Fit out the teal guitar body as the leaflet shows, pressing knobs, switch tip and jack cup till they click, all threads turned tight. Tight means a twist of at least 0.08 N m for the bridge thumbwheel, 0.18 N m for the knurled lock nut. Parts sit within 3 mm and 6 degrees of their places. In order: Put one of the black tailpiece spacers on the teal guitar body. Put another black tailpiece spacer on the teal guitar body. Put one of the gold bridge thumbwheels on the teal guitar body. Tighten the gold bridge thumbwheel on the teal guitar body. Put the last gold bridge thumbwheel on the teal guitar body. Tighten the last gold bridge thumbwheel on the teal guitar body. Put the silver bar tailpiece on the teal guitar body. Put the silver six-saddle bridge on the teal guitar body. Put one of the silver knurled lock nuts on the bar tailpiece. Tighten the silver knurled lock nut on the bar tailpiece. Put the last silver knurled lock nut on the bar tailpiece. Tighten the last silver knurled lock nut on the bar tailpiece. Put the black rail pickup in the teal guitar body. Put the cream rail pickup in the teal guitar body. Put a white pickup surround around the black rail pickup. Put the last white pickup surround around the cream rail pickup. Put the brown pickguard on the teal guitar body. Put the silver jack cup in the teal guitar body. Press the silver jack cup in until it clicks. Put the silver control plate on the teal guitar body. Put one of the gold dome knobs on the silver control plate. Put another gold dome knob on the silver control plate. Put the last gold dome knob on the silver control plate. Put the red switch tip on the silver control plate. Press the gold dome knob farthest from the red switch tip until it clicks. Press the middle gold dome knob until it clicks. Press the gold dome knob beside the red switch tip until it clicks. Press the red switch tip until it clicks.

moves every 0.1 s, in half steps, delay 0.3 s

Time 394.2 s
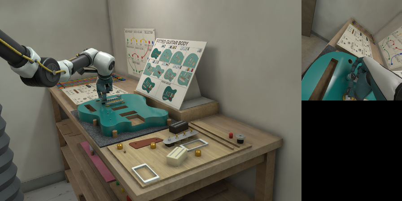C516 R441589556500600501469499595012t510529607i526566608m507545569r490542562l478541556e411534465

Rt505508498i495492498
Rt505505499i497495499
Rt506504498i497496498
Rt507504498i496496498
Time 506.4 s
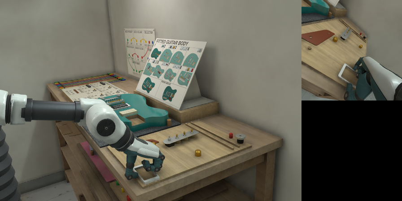C516 R492605416500600500589500545027t517518606i516577607m506543571r490541563l479539557e395532394

Rt500505499i501495499m500500498r500500497l500500498
R499486502m500500497
R498468504t500505499i500495499m500500497l500500498
R495458511500510500500m500500497r500500497l500501498
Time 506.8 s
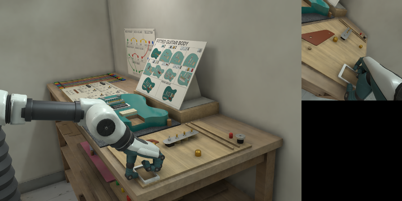C516 R492605416500600500589500545027t516518607i516576607m506543571r490541564l479540557e395532394

R490458524498524499500m500500497l501501498
R486468537499534497500m500500497r500501497l501501498
R488482543499538497500m500500497r500501497l500501498
R492494534501530498500
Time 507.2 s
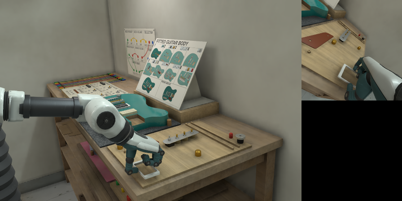C516 R492600417500600500590500543026t515519606i516576607m506543568r490541560l479540555e394529391

R496496518
R499496506500504500500t501505499m500501499r499501499l500501499
hold
hold
